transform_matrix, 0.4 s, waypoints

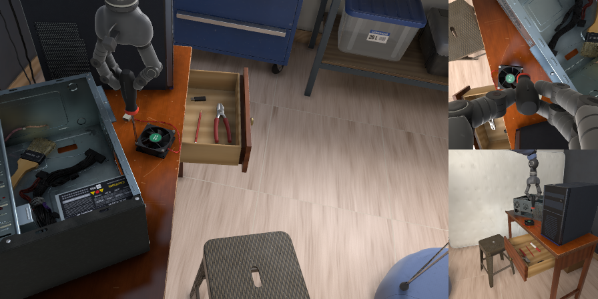R 780 -800 905, 1 -2 -100, 66 -75 2, 22, tips 0 -20 174, 15 25 176, -15 25 177. Camera 1034 -144 1470, -42 -51 -75, -82 56 8
matrix: 0.749 0.662 0.008 0.780 0.662 -0.749 -0.016 -0.800 -0.005 0.018 -1.000 0.905; gripper: 0.022; thumb: 0.000 -0.020 0.174; index: 0.015 0.025 0.176; middle: -0.015 0.025 0.177

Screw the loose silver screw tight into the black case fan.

matrix: 0.751 0.660 0.003 0.777 0.660 -0.751 -0.013 -0.798 -0.006 0.011 -1.000 0.891; gripper: 0.007; thumb: 0.000 0.007 0.160; index: 0.015 0.000 0.168; middle: -0.015 -0.001 0.167
